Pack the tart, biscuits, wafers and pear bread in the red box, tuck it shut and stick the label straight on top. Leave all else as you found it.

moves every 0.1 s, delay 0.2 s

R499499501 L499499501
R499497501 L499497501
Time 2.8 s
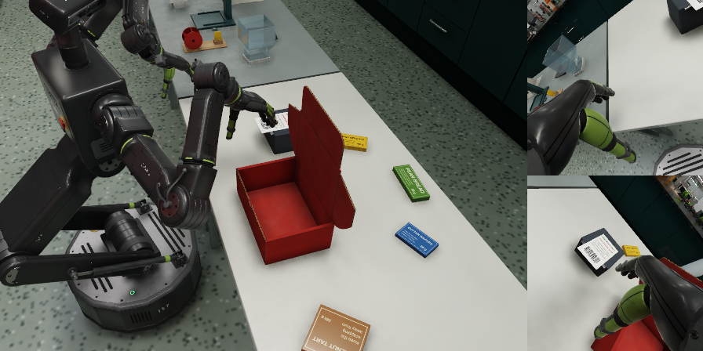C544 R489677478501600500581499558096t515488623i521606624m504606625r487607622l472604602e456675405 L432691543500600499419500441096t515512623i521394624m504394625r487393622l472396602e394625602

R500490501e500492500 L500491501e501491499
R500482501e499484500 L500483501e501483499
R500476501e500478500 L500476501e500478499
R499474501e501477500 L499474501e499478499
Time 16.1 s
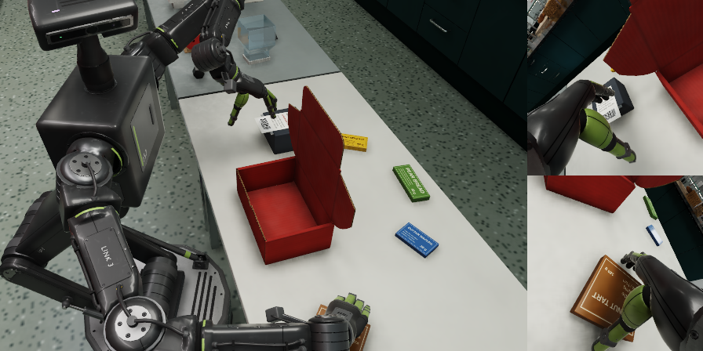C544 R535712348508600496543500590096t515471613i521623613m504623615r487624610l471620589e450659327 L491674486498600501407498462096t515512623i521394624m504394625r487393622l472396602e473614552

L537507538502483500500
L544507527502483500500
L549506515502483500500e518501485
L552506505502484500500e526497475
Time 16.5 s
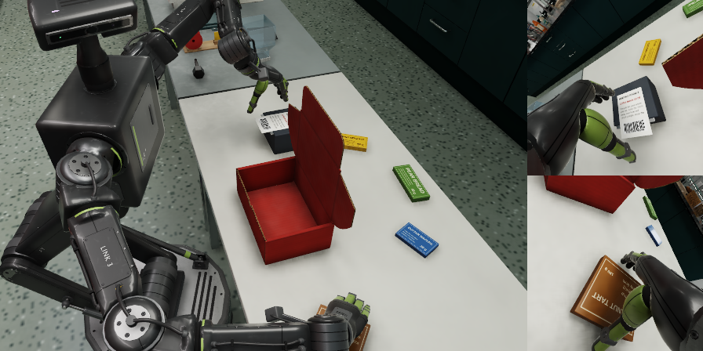C544 R535711348508600496543500590096t515470612i521623613m504623615r487624610l471620589e450659327 L503676506496600502419497441096t515512623i521394624m504394625r487393622l472396602e465622564

L553506497502485499500e530499469
L554505494501486499500e531502464
L554505493501487499500e530503461
R499498501 L554505493501486499500e530506457
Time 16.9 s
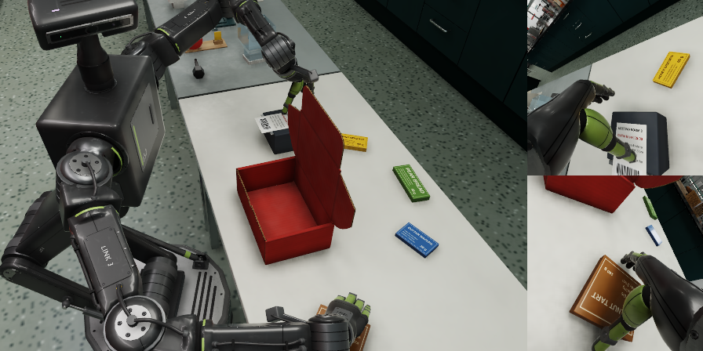C544 R535711348508600496543500590096t515471612i521623613m504623615r487624610l471620589e450659327 L526679509494600503436498423096t515512623i521394624m504394625r487393622l472396602e475623555

L553507493501486499500e529509453
L550510493501486499500
L543514494501486499500
L535518494501487499500
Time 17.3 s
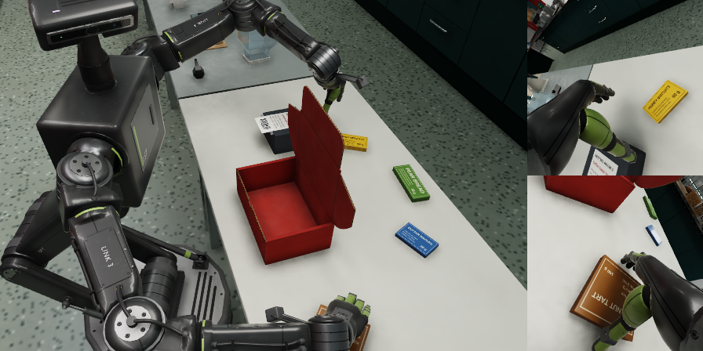C544 R535711348508600496543500590096t515471612i521623613m504623615r487624610l471620589e449659327 L549682507492600502454498411096t515512623i521394624m504394625r487393622l472396602e487625537

L524522495501489499500
L512522496501492499500
L504513498501496499500
L501504499500499499500
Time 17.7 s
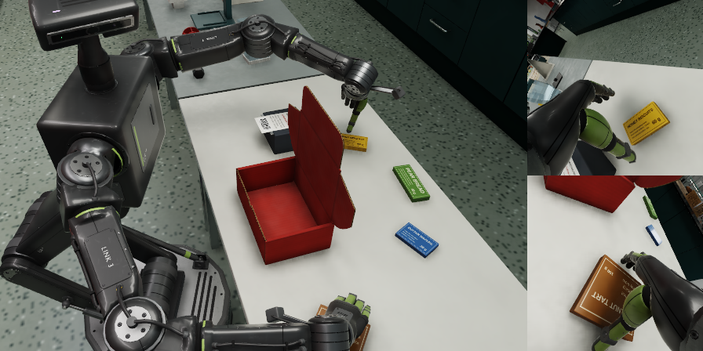C544 R535712348508600496543500590096t515471612i521623613m504623615r487624610l471620589e449659327 L565690505491600502472499404096t515512623i521394624m504394625r487393622l472396602e495635518

hold
hold
hold
hold
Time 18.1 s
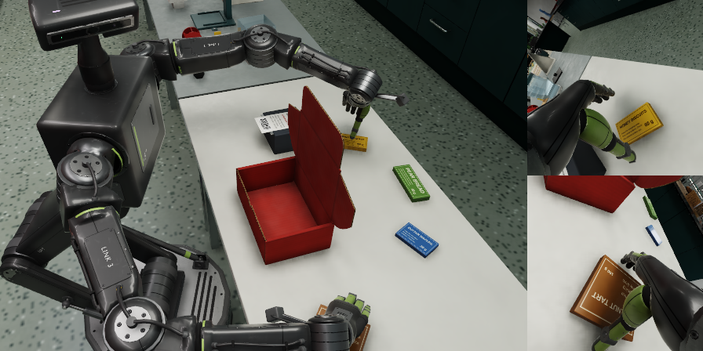C544 R535711348508600496543500590096t515471612i521623613m504623615r487624610l471620589e449659327 L566694504491600502476500403096t515512623i521394624m504394625r487393622l472396602e496638515

L498498500
hold
hold
hold
hold
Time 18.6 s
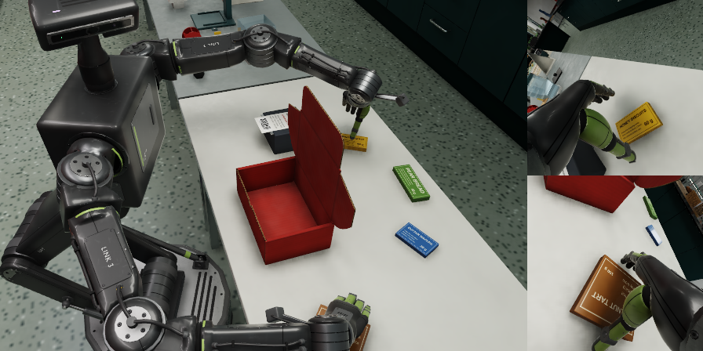C544 R535711348508600496543500590096t515471612i521623613m504623615r487624610l471620589e449659327 L566693504491600502476500403096t515512623i521394624m504394625r487393622l472396602e496637515

Li501500500r500508501l500501501
L499499501i502500500m501500500r500538496l502520507
Lm502500500r502563471l505552498
Li502500500r502552451l507562471
Lr502525452l505540452
Lr501504474l502512464
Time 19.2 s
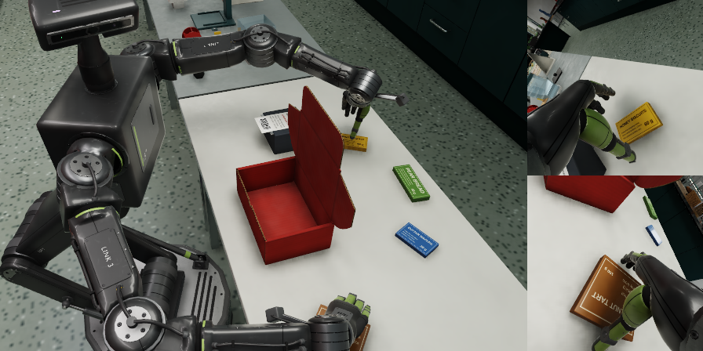C544 R535711348508600496543500590096t515471612i521623613m504623615r487624610l471620589e449659327 L566693504492600502476500403096t515512623i523395624m505394625r487435615l474422609e496637515

Ll500499484
hold
Rt500503502i500495504m500495504r500495504l501495505 Lt500489501i500508501m500512500r500500499l500500497
Lt500488501r500500499
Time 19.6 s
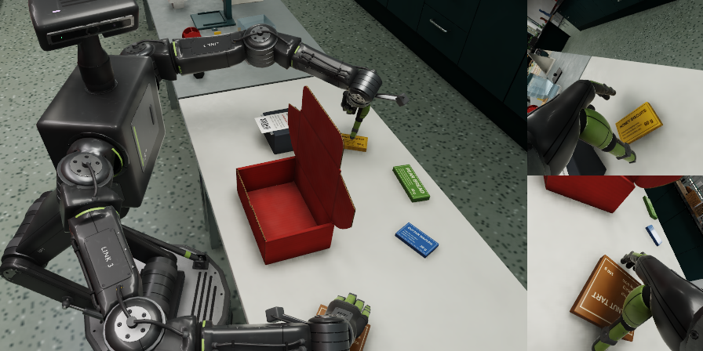C544 R535711348508600496543500590096t515471612i521623613m504623615r487624610l471620589e449659327 L566693504491600502476500403096t515512623i524395624m506394625r490460568l479461563e496637515

Ri500495504m500495504r500495504l501495505 Lt500493501i500507501m500510500
Rt500502501i500494503m500494503r500495504l500495504 Lt500496500i500505500
Rt500502501i500494503m500494503r500495503l500495504 Lt500497500i500501500m500501500
Rt500503502i500495503m500495503r500494503l500495504 Lt500489501i500503501m500504500r500499498l501499498
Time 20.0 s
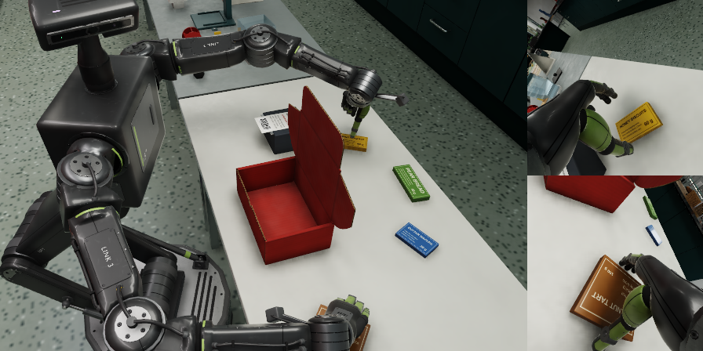C544 R535711348508600496543500590096t515474614i521618617m504618618r487620614l472615594e449659327 L566693504491600502476500403082t515502624i524403626m506405625r490460566l478461560e496637515

Rt500504503m500496503r500494503l500495504 Lt500496500i500502500m500503500r500500499l501499500
Rt500504503i500497502m500496503r500496503 Lt500502500m501500500
Rt500504503i500496503m500495503r500496502l500493504 Lr500500501l500500501
Rt500504502i500499501m500494502r500496503 Lm500498500
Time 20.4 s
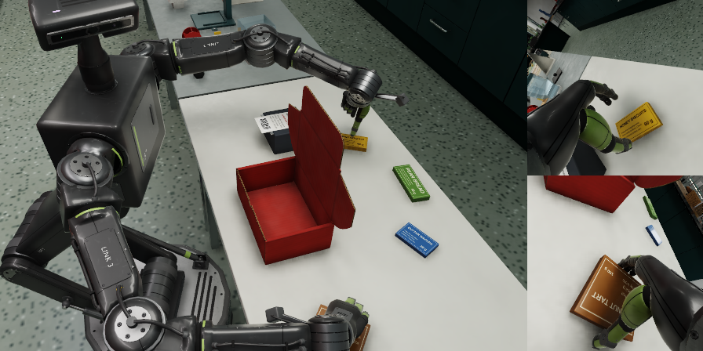C544 R535711348508600496543500590096t515477617i521612620m504612622r488612618l472609599e449659327 L566693504491600502476500403071t515494625i524407626m506409625r490460565l479461559e496637515

Rt500506503i500501499m500494501r500495502
Rt500506503m500495500r500495501l500501500
Rt500505501i500494502m500499500r500493500l500498501
Rt500508502i500491504m500498501r500497500
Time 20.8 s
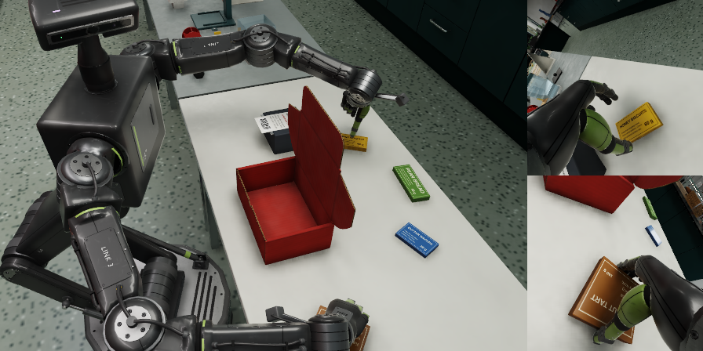C544 R535711348508600496543500590096t515482620i521611622m504606625r488606622l472602603e449659327 L566693504492600502476500403077t515499625i524408626m506407625r490460566l479461560e496637515

R499493500r500499500 L498506501
R499479500t499508502i500494502r500498501 L497517501500499500500
R500462502t499508502i500494502m500497500r500497501 L497527501
R499450504500499500500 L497531501
R495450512500496500500t498509502i500492503m500495500 L497529501e501515496
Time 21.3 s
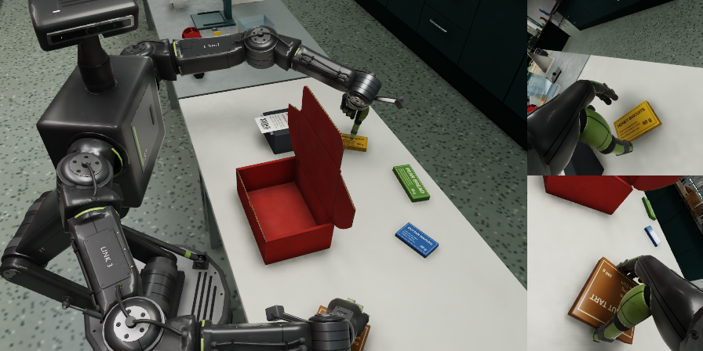C544 R535708348508600496543500590096t516484621i521609623m504606626r488605621l472600604e449658326 L566697504491600502476500403077t515499625i524408626m506407625r490460566l479461560e496639515

R490461527500493500500 L498522501e500510495
R486474541500489500500t497510503i500490504m500494501r500495501 L498513501
R483486548500487500500t497512503i500489504e504497502 L498505501
R482491551500487500500e506496503
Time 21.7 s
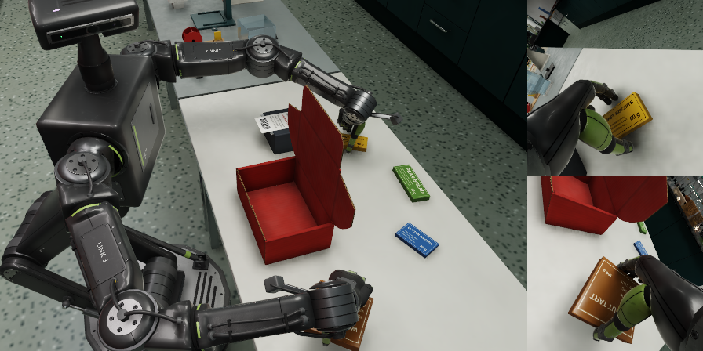C544 R533689354508600497538500592096t516485621i521609623m504606625r487606621l472600604e450652326 L566709504491600502477500403077t515499625i524408626m506407625r490460566l479461560e497645514

R482494552500487501500t498516503
R482494553500486500500t499517504i500489504m501494501
R482494553500486500500
R482494552501486500500t498518503i500487504m501492501r501494502
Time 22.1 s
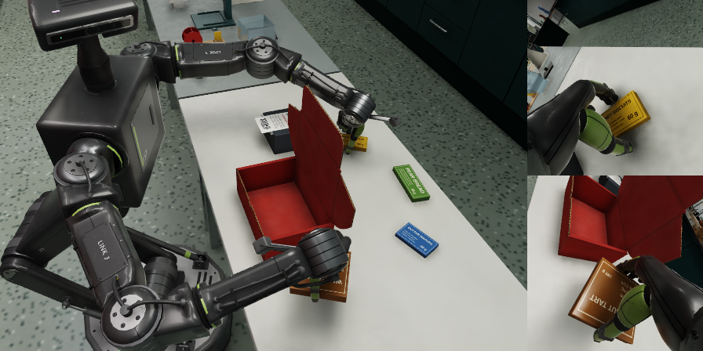C544 R526685375509600498520500598096t515484621i521608623m504605625r487605621l472600604e452651327 L566710504492600502477500403077t515499625i524408626m506407625r490460566l479461560e497646514

R483494551501486500500t498520504m500492501e520498514
R483494551500486500500
R482493553500486500500t498521504i499485505m500491501 Lt500500499i500499499
R482494553500487500500t499523504
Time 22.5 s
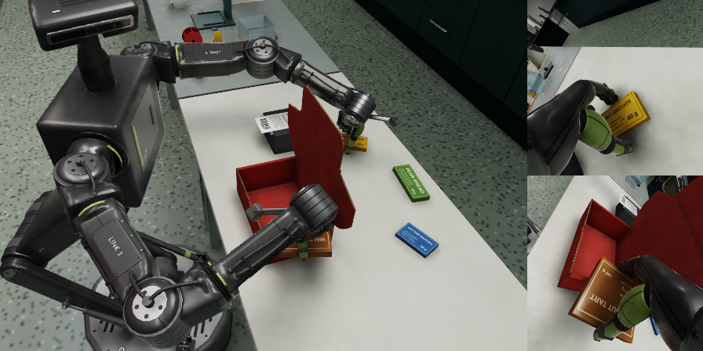C544 R519683397509600500498500600096t515485622i521609623m504606626r488606621l472600604e459652332 L566710504492600502477500403077t515499625i524408626m506407625r490460566l479461560e497646514

R483496551500487500500
R485506544501488500500t499526504i499484505m500491501e521503523
R489523532501491500500e512510515
R493537519500495500500e505516508 Lt501499501i500500501
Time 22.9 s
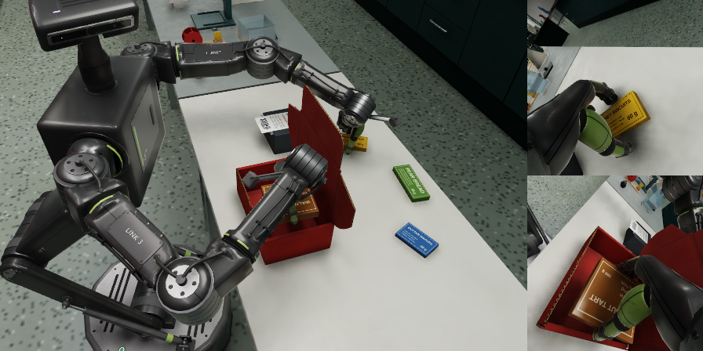C544 R512682420509600501478501598096t515484622i521609623m504605626r488605622l472600604e470652342 L566710504492600502477500403078t515500624i524407625m506407625r490460566l479461560e497646514

R496542507t497526503i500482505m501489500
R498539501
R499533500501500500500
R500525500t496523503i500480506m500487502r500491502 Lt501499500
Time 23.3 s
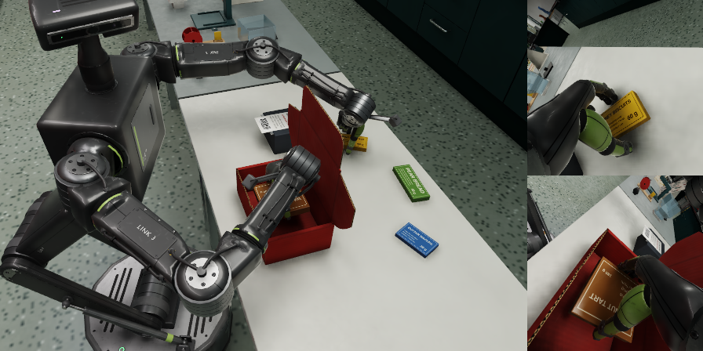C544 R509696430508600502469501595096t516486622i521610623m504607626r488606621l472600604e473657346 L566710504492600502477500403077t515500624i524407625m506407625r490460566l479461560e497646514

R500517500m500486502r500493502
R499510501r500491502
hold
hold
